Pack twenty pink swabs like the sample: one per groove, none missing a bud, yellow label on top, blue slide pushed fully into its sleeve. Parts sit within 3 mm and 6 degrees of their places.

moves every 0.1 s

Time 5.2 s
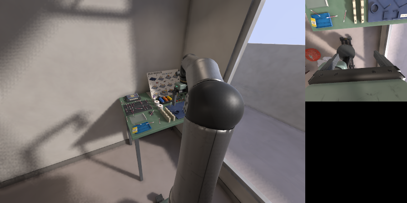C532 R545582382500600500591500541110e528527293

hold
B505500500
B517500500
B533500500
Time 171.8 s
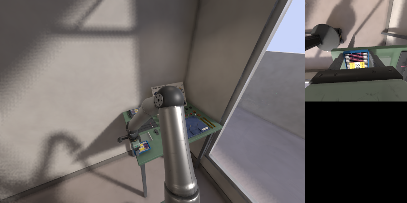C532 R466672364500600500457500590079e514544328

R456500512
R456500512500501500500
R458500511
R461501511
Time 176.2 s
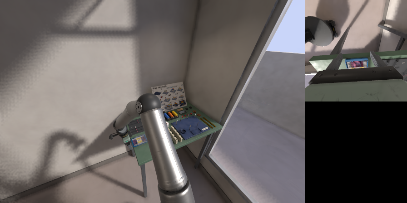C532 R455677378517598508457500590087e496555335

hold
R500500499
R500500500500500500460
R499500500500500500460
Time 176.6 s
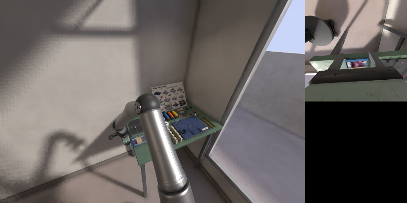C532 R455677378518598509458499591063e495555335

R500500500500500500460
R500500500500500500482
hold
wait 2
R502500500
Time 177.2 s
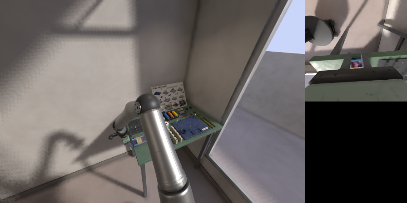C532 R455677378518598509458499591030e495555335

R503500501499500500500
R504500502
R504500502
R506500502
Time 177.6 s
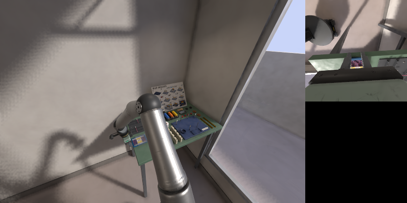C532 R456677379518598508458500591030e496555335

R507500503
R508500504
R509500505
R510500505
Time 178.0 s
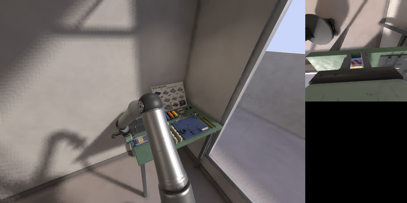C532 R460677381518598508458500591030e498554335

R510500505
R509500504
R508500503
R506500503
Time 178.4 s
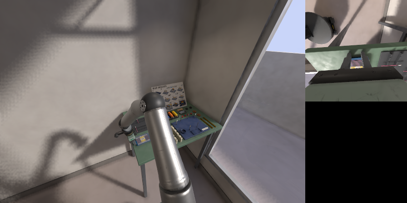C532 R464677382518598508458500591030e500554336

R504500502
R502500501
hold
hold
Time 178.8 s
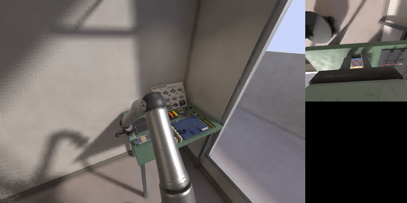C532 R465677383518598508458500591030e501554336

R495497498
R491493496
R493482497
R500471499500500500540e510487489
